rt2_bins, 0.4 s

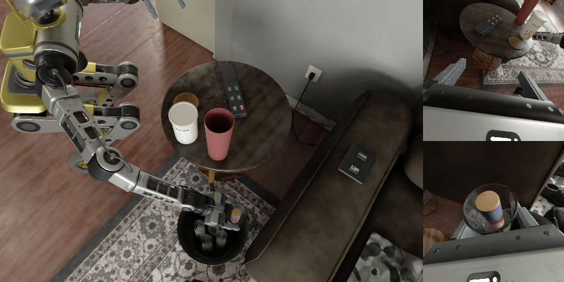R 567 -628 408, 79 -27 -54, -30 -95 4, 76. L 422 84 746, 36 -77 -53, -87 -48 11, 110. Camera 444 -819 1430, 7 45 -89, 99 -15 0

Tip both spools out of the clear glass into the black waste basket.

0 126 126 127 100 140 145 93 128 128 128 128 128 128 0
